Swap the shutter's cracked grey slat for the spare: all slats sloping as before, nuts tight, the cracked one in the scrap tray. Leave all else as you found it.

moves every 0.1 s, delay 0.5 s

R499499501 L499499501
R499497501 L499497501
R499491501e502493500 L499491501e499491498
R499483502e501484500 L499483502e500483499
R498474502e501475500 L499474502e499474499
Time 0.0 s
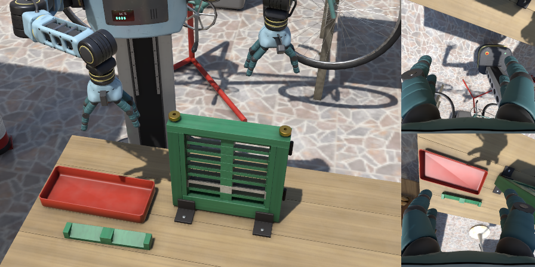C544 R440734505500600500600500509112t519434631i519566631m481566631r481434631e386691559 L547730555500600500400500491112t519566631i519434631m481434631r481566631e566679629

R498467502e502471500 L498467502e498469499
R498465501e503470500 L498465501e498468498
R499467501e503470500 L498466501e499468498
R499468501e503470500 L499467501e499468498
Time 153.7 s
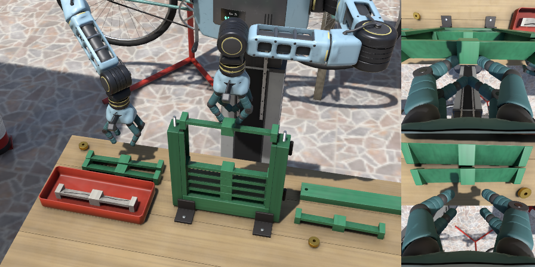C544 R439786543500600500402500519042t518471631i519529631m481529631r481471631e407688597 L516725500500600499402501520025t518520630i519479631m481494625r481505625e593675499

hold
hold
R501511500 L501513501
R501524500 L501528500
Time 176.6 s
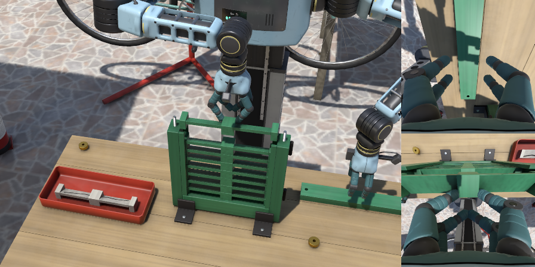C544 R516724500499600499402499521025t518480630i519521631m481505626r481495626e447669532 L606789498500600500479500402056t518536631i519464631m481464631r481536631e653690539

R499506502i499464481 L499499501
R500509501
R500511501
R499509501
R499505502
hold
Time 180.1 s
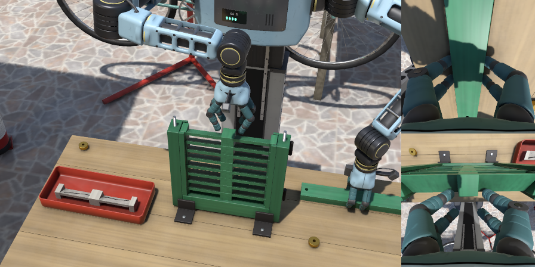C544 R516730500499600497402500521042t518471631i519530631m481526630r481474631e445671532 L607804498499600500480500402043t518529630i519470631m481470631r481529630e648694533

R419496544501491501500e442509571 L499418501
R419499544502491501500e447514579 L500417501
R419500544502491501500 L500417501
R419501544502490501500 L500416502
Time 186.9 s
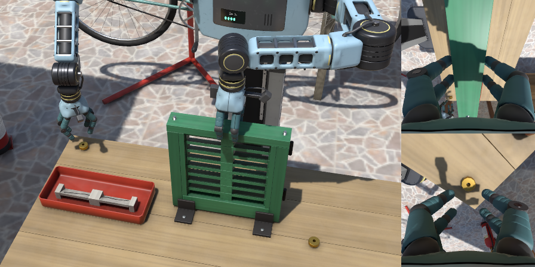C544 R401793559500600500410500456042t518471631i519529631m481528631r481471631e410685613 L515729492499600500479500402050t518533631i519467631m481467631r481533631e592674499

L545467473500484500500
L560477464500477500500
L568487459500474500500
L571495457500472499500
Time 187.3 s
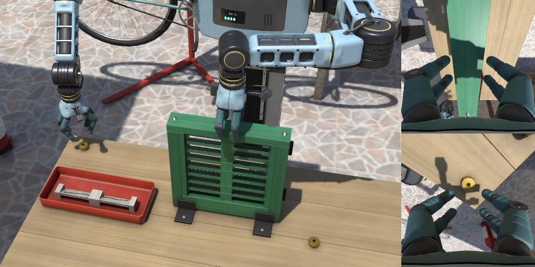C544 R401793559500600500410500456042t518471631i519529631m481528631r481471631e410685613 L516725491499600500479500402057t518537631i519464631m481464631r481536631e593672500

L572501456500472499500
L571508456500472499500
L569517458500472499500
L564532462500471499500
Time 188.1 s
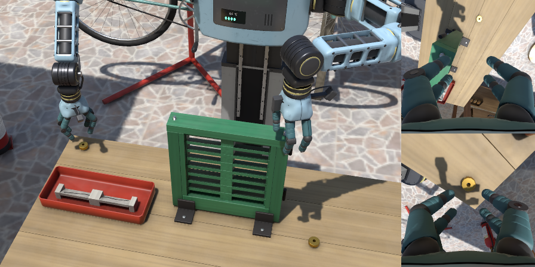C544 R401793559500600500410500456042t518471631i519529631m481528631r481471631e410685613 L553718468499600500528500404057t518537631i519464631m481464631r481536631e620672506

L510582496499472499500
L505584499499472500500
L502585501499472500500
L500585502499472500500
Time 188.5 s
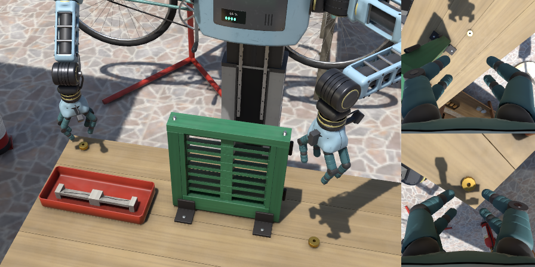C544 R401793559500600500410500456042t518471631i519529631m481528631r481471631e410685613 L568734458500600501556501417057t518537631i519464631m481464631r481536631e626678509

L500584502500472500500
L500576502500476500500
L500567502499481500500
L500550502
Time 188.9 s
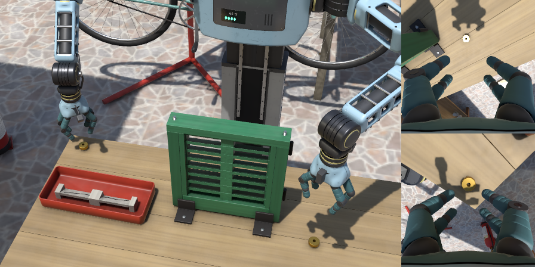C544 R401793559500600500410500456042t518471631i519529631m481528631r481471631e410685613 L571760457500600500578500438057t518537631i519464631m481464631r481536631e625687508

L500536502499494501500
L500520502
hold
hold
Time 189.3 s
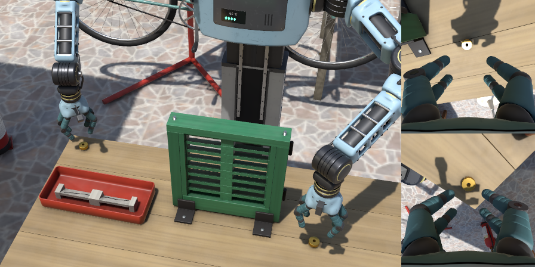C544 R401793559500600500410500456042t518471631i519529631m481528631r481471631e410685613 L571784457501600501592500461057t518537631i519464631m481464631r481536631e619697507

L500501501
hold
hold
hold
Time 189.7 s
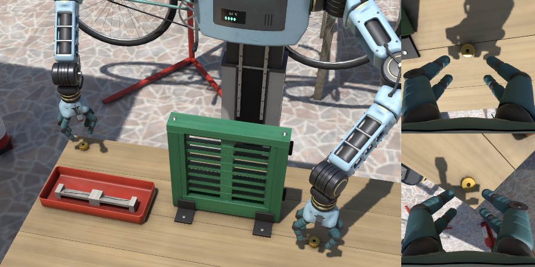C544 R401793559500600500410500456042t518471631i519529631m481528631r481471631e410685613 L571793457500600501594500466057t518537631i519464631m481464631r481536631e616702507

hold
L500500501
L499500500
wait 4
R502513500500507500500t500502500i500496499m500497500r500504499 L504506501499490500500t500489500i500510500m500510500r500490500
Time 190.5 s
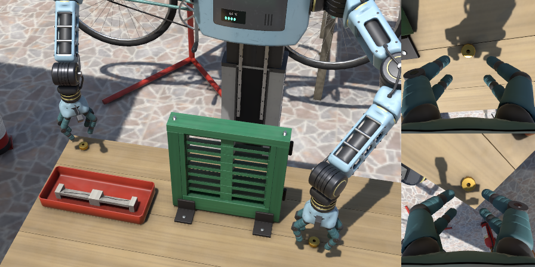C544 R401793559500600500410500456042t518471631i519529631m481528631r481471631e410685613 L571793457500600500594500466057t518537631i519464631m481464631r481536631e616702507

R503527500500514500500t500509498i500485497m500486497r500514497 L506513501499481500500t500494500i500509499m500509499r500491499
R503533500500514500500t500503499i500494499m500495499r500506499 L507521501499477500500i500504500m500504500r500496500
R502530500t500511498i500484496m500484496r500516496 L505526500500480500500t500496500i500504500m500504500r500496500
R501519501500504500500t500497502i500505502m500506502r500494502 L503525501500487500500t500492499i500511498m500510499r500490499
R501510501i500507502r500493502 L501521501t500496500i500503500m500503500r500497500
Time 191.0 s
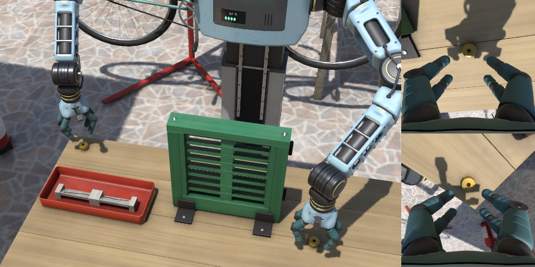C544 R401794559500600500410500457041t518472631i519529631m481528631r481472631e409685613 L570794457500600500595500468053t518534631i519465631m481465631r481535631e616702507

Rt500494502i500511503 L501514502499497500500t500494499i500511498m500510498r500490498
L500507501t500502501i500497501m500498501r500502501
Lt500502501m500497501
Ri500501500
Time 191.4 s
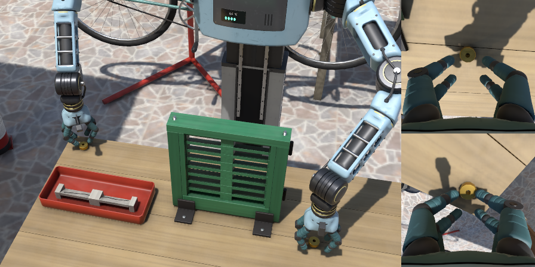C544 R401803558500600500405500469021t518479630i519516628m481516629r481484629e408687605 L572801457500600500599500489037t518527630i519474631m481474630r481527630e614706508

Ri500499500
Ri500499500
R501499501t500507500i500494500m500494500r500506500 Lt500494500i500506500m500506500r500494500
R503499502t500503499i500497499m500497499r500502499 Lt500497500i500502500m500502500r500498500
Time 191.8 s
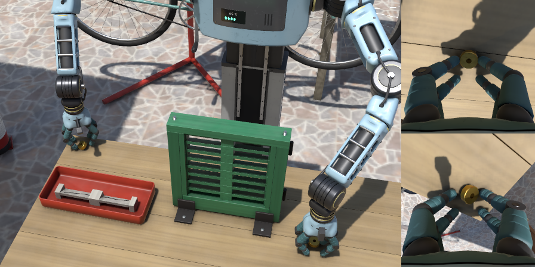C544 R401805559500600500405500469037t518474632i519527631m481526631r481475631e408687603 L572805457500600499600500492033t518525631i519476631m481477631r481523630e612708508

R504499502t500507498i500491498m500490498r500509498 Lt500493498i500510498m500510498r500490498
R504499502t500512496i500482494m500482494r500518494 Lt500495500i500505500m500505500r500495500
Rt500516495i500477492m500477492r500523492 Lt501500500i500501500
Rt500514495i500479492m500483493r500517493 Lt500501500i500498500m500503501r500497501
Rt500515495i500477491m500490496r500510496 Lt500497499i500504499m500502499r500498499
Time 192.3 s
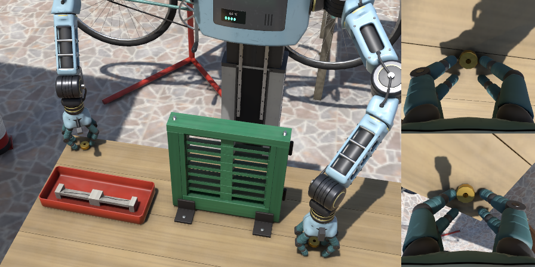C544 R402805559500600500405500469030t518477631i519523631m481523631r481477631e408687603 L572805457500600499600500491029t518522631i519477631m481477631r481522631e612708508

R501498501 L502499501t500491497i500513496m500510496r500490496
R501495501 L502495501t500485495i500521492m500517492r500483492
R501480501 L502482501t500485495i500523491m500518492r500482492e506488497
R501463501 L501465501t500485495i500524491
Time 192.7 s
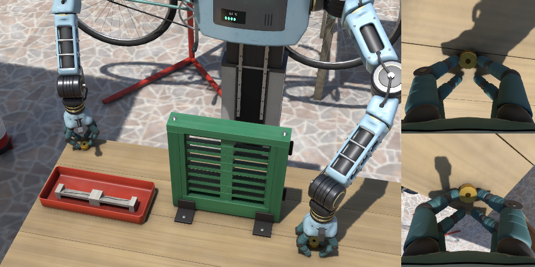C544 R402805559500600500405500469023t518481630i519520630m481506626r481494626e408687604 L572805457500600499600500491027t519521631i519478631m481482631r481518631e612708508

R500441501500497500500 L501444501m500509496r500491496
R500425500500492500500 L501429501
R498415500500483500500 L501418501501499500500i500524490
R497410499500476500500 L501414501
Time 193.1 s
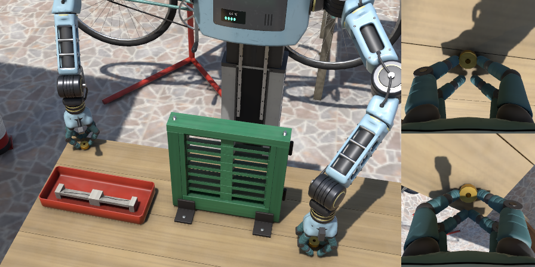C544 R402804559500600500405500469023t518481630i519520630m481506626r481494626e408687605 L572804457500600499600500491024t519519630i519479631m481493626r481506626e613707508

R496409499500470500500 L501413501501499500500
R496409498501467500500 L501412501501499500500
R497409498501466500500 L501412501
R498409497501466500500 L501412501501499500500
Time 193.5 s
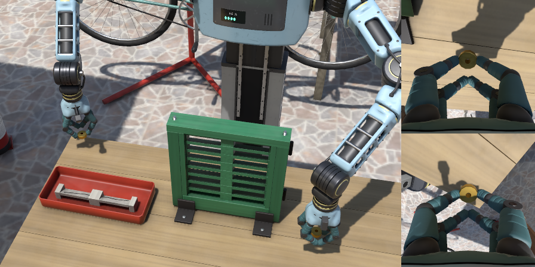C544 R402786559500600500406500465023t518481630i519520630m481506626r481494626e412682620 L572787457500600499600500492023t519519630i519480631m481494626r481506626e621697508

R502409495500466500500e504495505 L499412503e504467502
R508411490500466500500e496501494 L495413506501499500500e501467502
R521419480501465500500e488504482 L486417515
R535429470501465500500e480506467 L476425525501499500500
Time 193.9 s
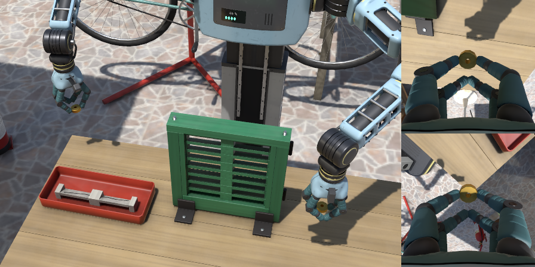C544 R401758558500600500422500438023t518481630i519520630m481506626r481494626e417678630 L572761457500600499600500493023t519519630i519480631m481494627r481506627e627687509

R550448459501465500500 L463441538
R562465451500466500500 L453458547
R569481446500466500500 L449479551
R573491443500466499500 L451497549
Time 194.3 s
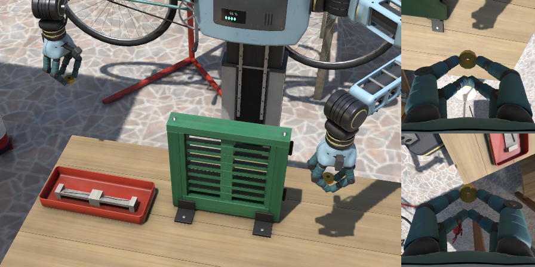C544 R401731556500600499449499414023t518481630i519520631m481506626r481494626e418678630 L571734458500600499600500494023t519519630i519480631m481494627r481506627e628677510

R576496442500466499500 L464511537
R577498442500466499500 L478517524
R579499442500465499500e504504405 L490515512e496505497
R579499442499467499500 Le498500499
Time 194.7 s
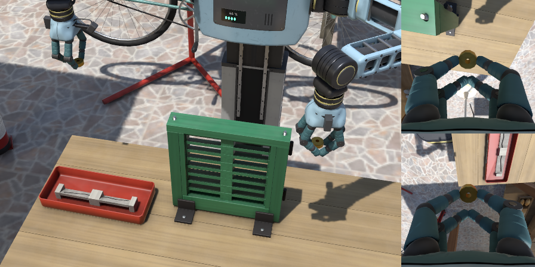C544 R416715543499600500483500401023t518481630i519520631m481506626r481494626e410679614 L560716469500600499600500495023t519519630i519480631m481494627r481506627e624671509

R579499443499473499500
R578500446499481499500
R574504450
R566510456
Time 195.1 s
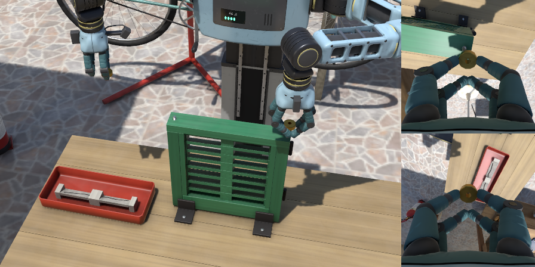C544 R438713525499600501519501402023t518481630i519520631m481506626r481494626e407680587 L548718479500600500600500495023t519519630i519480631m481494627r481506627e620671506

R549517469
R531520482
R515516492
hold
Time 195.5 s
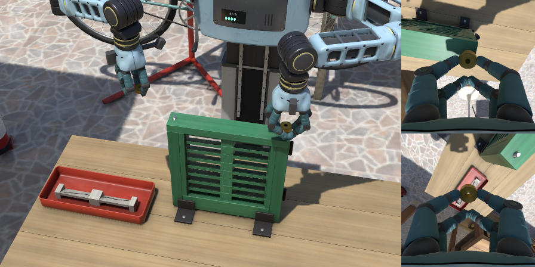C544 R464714505499600501546501411023t518481630i519520631m481506626r481494626e415681559 L548720480500600500600500495023t519519630i519480631m481494627r481506627e620671506

R502504500
hold
hold
hold
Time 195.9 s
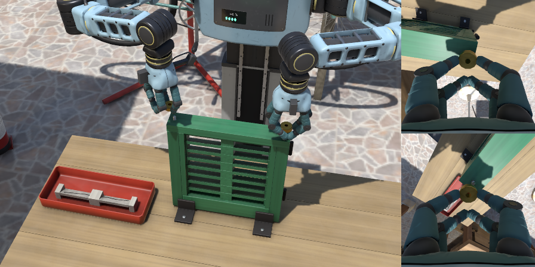C544 R476718497499600501547501412023t518481630i519520631m481506626r481494626e423682548 L548720480500600500600500495023t519519630i519480631m481494627r481506627e620671506

hold
hold
L500499502
R499500502
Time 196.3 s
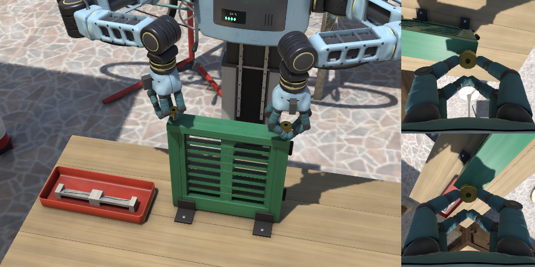C544 R477720497500600500547500412023t518481630i519520631m481506626r481494626e423683548 L548720480500600500600500495023t519519630i519480631m481494627r481506627e620671506

hold
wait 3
R501500502 L500500502500499500500
R501500502500499500500 L500501502
R501503502 L500503502
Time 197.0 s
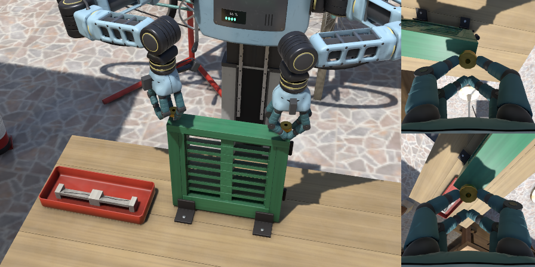C544 R477720497500600500547500412023t518481630i519520631m481506626r481494626e423683548 L548720480500600500600500495023t519519630i519480631m481494627r481506627e620671506

R501504502500500500500 L500505501
R500506502500505500500 L500506501500505500500
R500505503500513500500 L498505501500513500500
R499503506500534500500 L495503503500534500500
R499502510500555500500e496498505 L492501505499555500500
R500500513500571500500 L490500507499571500500
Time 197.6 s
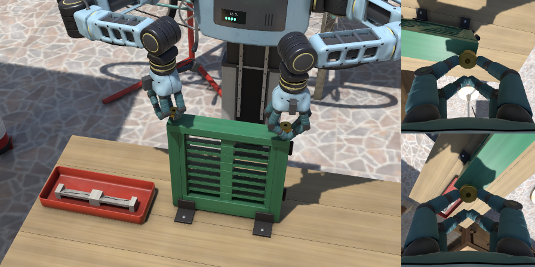C544 R477721497500600500548500412023t518481630i519520631m481506626r481494626e423683548 L548721480500600500600500495023t519519630i519480631m481494627r481506627e620671506

R502500514500578500500 L490500509499578500500
R505500513500581500500 L492500511500581500500
R507500512500583500500 L494500513500583500500
R509500510500583500500 L497500514500583500500
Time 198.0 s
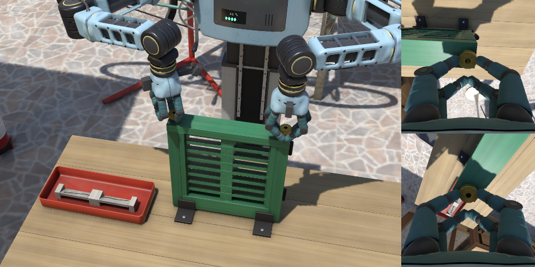C544 R477722498500600500521500402023t518481630i519520631m481506626r481494626e422684549 L547722480500600500595500468023t519519630i519480631m481494627r481506627e619672506

R511500508500583500500 L500500515500583500500
R512500505500583500500e504496494 L503500514500583500500
R513500503500584500500 L505500513500583500500e505503502
R513500500500584500500 L508500512500583500500e507503503
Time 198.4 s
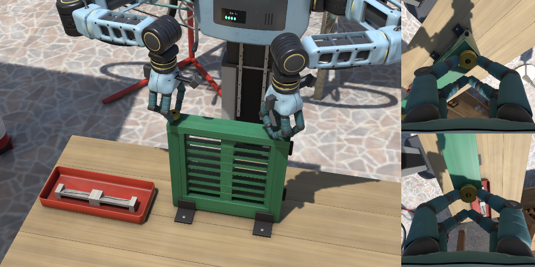C544 R478723502500600500441500419023t518481630i519520631m481506626r481494626e421683551 L544723483500600500538500408023t519519630i519480631m481494627r481506627e617673505

R512500497500584500500 L510500510500583500500e509501504
R510500494500583499500 L512500507500583500500
R509500492500583499500 L513500505500583500500
R506500491500583500500 L513500502500583501500
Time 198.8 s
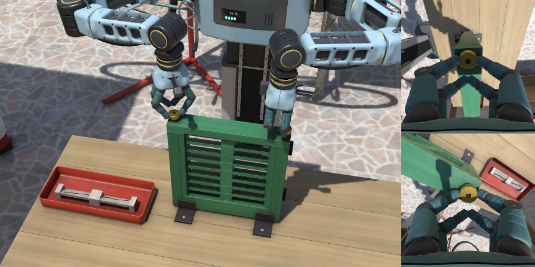C544 R481723504500600500400500495023t518481630i519520631m481506626r481494626e422683549 L544723487500600500452500412023t519519630i519480631m481494627r481506627e618675505

R504500490500583500500 L513500499500583501500
R501500489500584500500 L512500496500584500500
R498500489500584500500 L511500494499584500500e508503504
R495500490500583500500 L508500491499583500500e503501502
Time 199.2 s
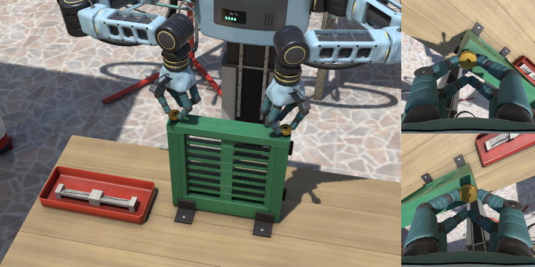C544 R485723502500600500434500575023t518481630i519520631m481506626r481494626e424682547 L547723490500600500402500482023t519519630i519480631m481494627r481506627e621676506

R493500491500583500500 L506500490500583500500
R491500493500583500500 L503500489500583500500
R489500495500584500500 L501499488500583500500
R488500498500584500500 L498500489500583500500
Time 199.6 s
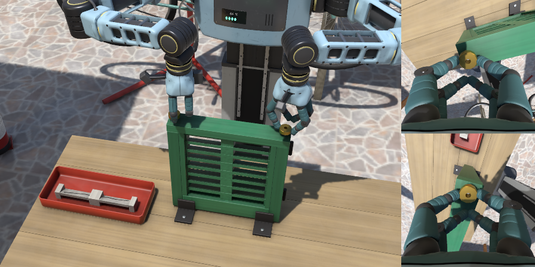C544 R486723498500600500517500599023t518481630i519520631m481506626r481494626e426681545 L551723489500600500425500566023t519519630i519480631m481494627r481506627e624678508

R488500500500579500500 L495500490499579500500
R491500501500558500500 L495500493499559500500
R494500502499534500500 L497499497499535500500
hold
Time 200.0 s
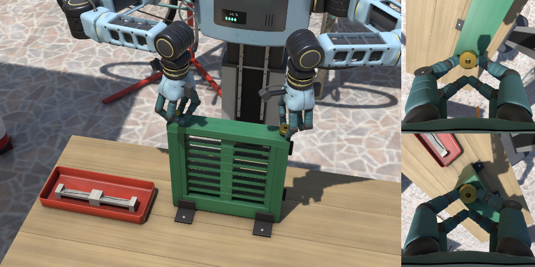C544 R483723495500600500587500549023t518481630i519520631m481506626r481494626e426681544 L553723485500600500504500600023t519519630i519480631m481494627r481506627e625679508

hold
R500500502500502500500
hold
hold
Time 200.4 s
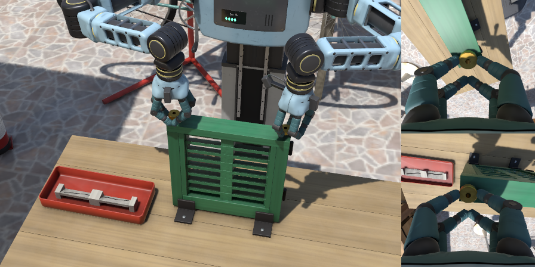C544 R480723495500600500598500481023t518481630i519520631m481506626r481494626e425681546 L552723482500600500567500574023t519519630i519480631m481494627r481506627e623680507

hold
R500500501500499500500t500510497i500482493m500494497r500506497 L500500501t500489497i500519493m500507497r500493497
R501500501500497500500t500503499i500494498m500498499r500502499 L500500501500497500500t500496499i500506498m500502499r500498499
R502500501500488500500t500499500i500501500m500501500r500499500 L501500502500488500500t500501500i500499500m500499500r500501500e500498500
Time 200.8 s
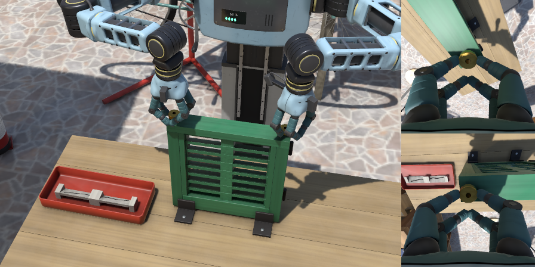C544 R480723495500600500597500476023t518481630i519520631m481506626r481494626e425681546 L552723482500600500570500571023t519519630i519480631m481494627r481506627e623680507

R504500501500475500500t500497500i500503500m500503500r500497500 L502500504500475500500t500503500i500497500m500497500r500503500
R507500501500456500500t500496500i500504500m500504500r500496500 L503500507500457500500t500504500i500495500m500496500r500505500
R510500502499439500500 L504500510500440500500m500496500r500504500
R512499504499427500500t500499500m500506501r500494501 L503500512500429500500i500499500e505496503
R512499507499421500500i500499500m500510503r500490503 L501500514500423500500t500499500m500491502r500509502
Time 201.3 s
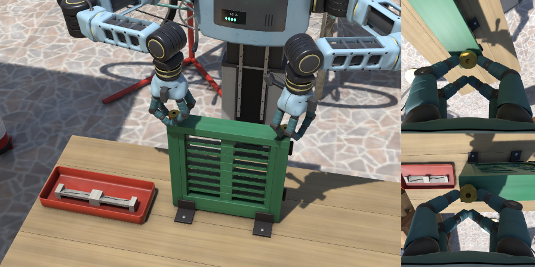C544 R480723495500600500598500480025t518480631i519521631m481507627r481493626e425681546 L552723482500600500568500573025t519521631i519479631m481493627r481507627e623680507

R510499510500418500500i500499500m500511503r500489503 L499499514500421500500t500499500m500489503r500511503
R508500512500418500500m500509503r500491503 L496499513501420500500t500500501m500490503r500510503
R505500513500418500500t500499500m500506502r500494502 L494499512501420500500t500501500m500493502r500507502
R503500513500417500500e496498503 L491500510500420500500
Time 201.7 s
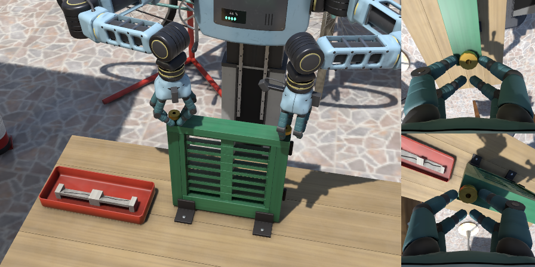C544 R483723495500600500594500535032t518476631i519525631m481511627r481489627e426682545 L553723484500600500520500598033t519524631i519475631m481489627r481511627e625679508

R500499514500417500500m500502501r500498501 L490500508500420500500m500497501r500503501
R497499514500417500500r500498501 L488500506500419500500e492493496
R494500513500418500500i500501500m500501500 L488499504500419500500e489493495
R492500511500418500500m500501500 L487499501500419500500
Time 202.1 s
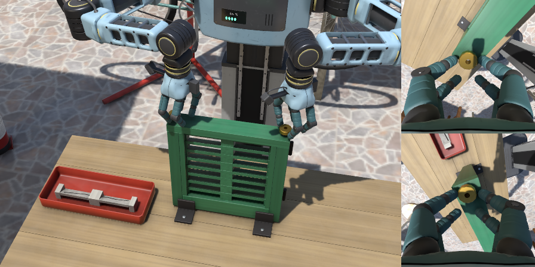C544 R486723498500600500533500594032t518476631i519524631m481522630r481478630e426682544 L552723488500600500439500580032t519524631i519476631m481479630r481521630e625678508

R490500509500418500500 L488499498500420500500
R489499507500417500500 L489499495500420500500
R487499504500417500500 L491500493500420500500
R487499501500417500500 L493500492500420500500
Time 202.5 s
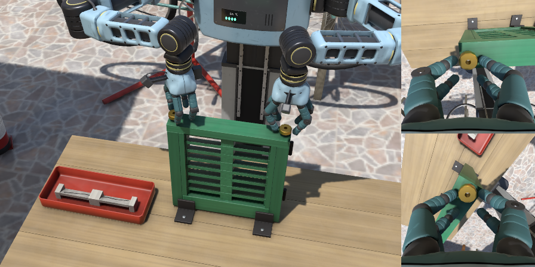C544 R485723502500600500447500585032t518475631i519524631m481524631r481476631e425682546 L548723489500600500400500506033t519524631i519476631m481476631r481524631e622677507

R488500499500418500500 L495500490500420500500e492496497
R489500496500418500500 L497500489500420500500e494494498
R490500493500417500500 L500499489500420500500
R492499491500417500500 L503499489500420500500
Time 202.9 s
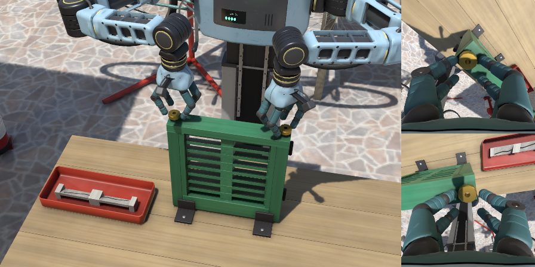C544 R482723504500600500401500513033t518475631i519525631m481524631r481476631e422683549 L545723488500600500431500428033t519524631i519476631m481476631r481524631e619676505

R494499490500417500500 L506499490500420500500
R497499489500417500500 L508500491500420500500
R500500489500418500500 L510499493500419500500
R503500489500422500500 L511499495500423500500
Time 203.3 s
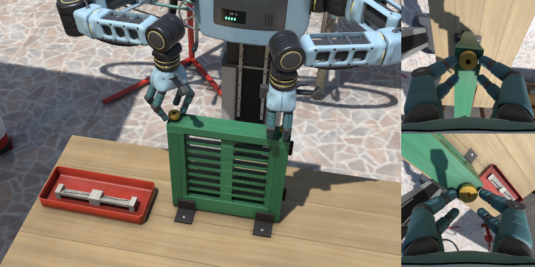C544 R478723503500600500427500432033t518475631i519525631m481524631r481476631e421684551 L543723485500600500509500400033t519524631i519476631m481476631r481524631e617674505

R503500492500442500500 L509499497500444500500
L505500499500467500500
R501499499499485500500
hold
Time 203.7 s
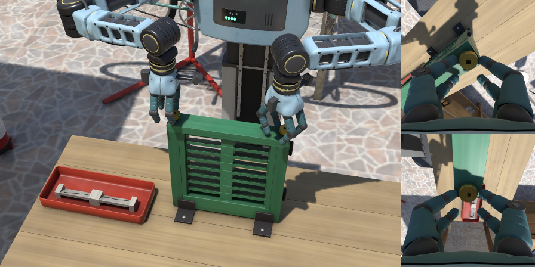C544 R477723498500600500518500402033t518475631i519525631m481524631r481476631e422684550 L546723481500600500587500452033t519524631i519476631m481476631r481524631e618673505

hold
hold
Rt500505500i500495500m500494500r500505500 L501499501t500495500i500505500m500505500r500495500
Rt500510500i500490500m500490500 L501499501500501500500t500490500i500510500
